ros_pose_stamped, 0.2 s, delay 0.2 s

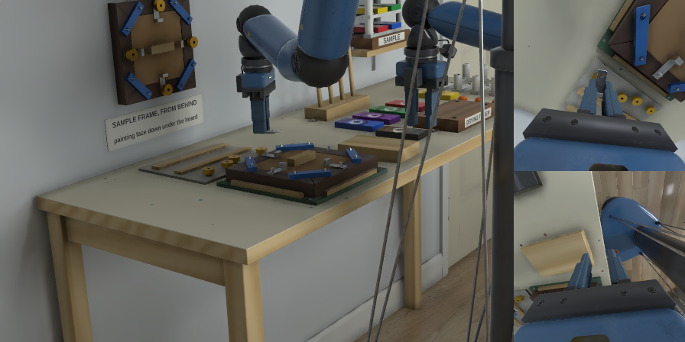R 240 -140 85, 0 0 -100, -99 -17 0, 32. L 518 58 72, 1 0 -100, -55 83 0, 15. Base. Camera -863 1221 500, 74 -61 -28, -65 -76 -6
right_pose: {position: {x: 0.2395, y: -0.1398, z: 0.0850}, orientation: {x: 0.764, y: -0.645, z: 0.000, w: 0.001}}
right_gripper: {position: 0.0320}
left_pose: {position: {x: 0.5183, y: 0.0581, z: 0.0719}, orientation: {x: -0.290, y: 0.957, z: -0.002, w: 0.002}}
left_gripper: {position: 0.0150}
base: {forward: 0.0000, left: 0.0000, turn_left: 0.000}

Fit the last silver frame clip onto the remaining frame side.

right_pose: {position: {x: 0.2395, y: -0.1398, z: 0.0854}, orientation: {x: 0.764, y: -0.645, z: 0.001, w: 0.001}}
left_pose: {position: {x: 0.4119, y: 0.0531, z: 0.0715}, orientation: {x: -0.607, y: 0.795, z: 0.000, w: 0.001}}
left_gripper: {position: 0.0000}
base: {forward: -0.0001, left: 0.0000, turn_left: 0.000}
